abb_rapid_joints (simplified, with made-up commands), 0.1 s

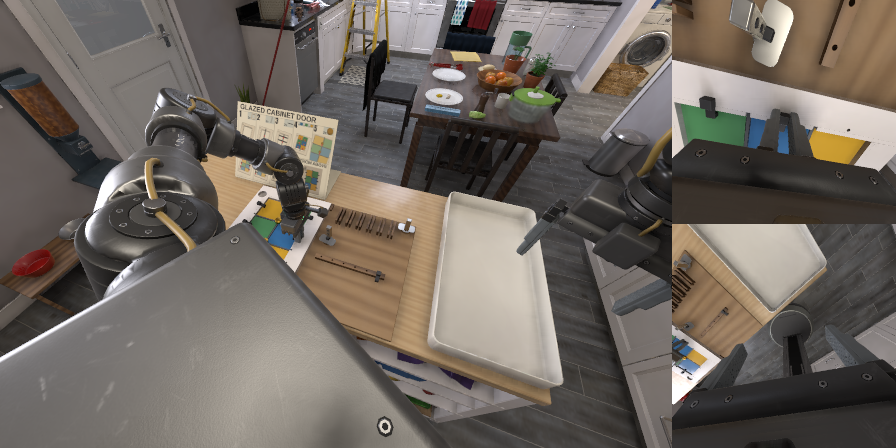R joints 144 -4 -133 106 -31 41 -159, 456 -25 1305, 0 0 -100, 0 -100 0, 110. L joints 70 73 -110 99 -52 -11 -129, 362 531 924, 0 0 -100, -88 -47 0, 13. Torso joints 926. Base. Head 48 50. Camera 101 57 1617, 43 48 -77, 74 -67 0
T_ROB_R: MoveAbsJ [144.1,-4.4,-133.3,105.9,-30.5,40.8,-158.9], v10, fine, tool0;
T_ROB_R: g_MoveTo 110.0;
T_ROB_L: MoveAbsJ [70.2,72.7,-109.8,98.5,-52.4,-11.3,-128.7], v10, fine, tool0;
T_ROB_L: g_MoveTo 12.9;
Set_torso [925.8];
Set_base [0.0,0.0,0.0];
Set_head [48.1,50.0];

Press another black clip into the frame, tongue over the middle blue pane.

T_ROB_L: MoveAbsJ [70.1,72.7,-109.8,98.8,-52.2,-11.5,-128.6], v20, fine, tool0;
T_ROB_L: g_MoveTo 23.9;
Set_base [0.0,0.1,0.0];
Set_head [48.0,49.9];
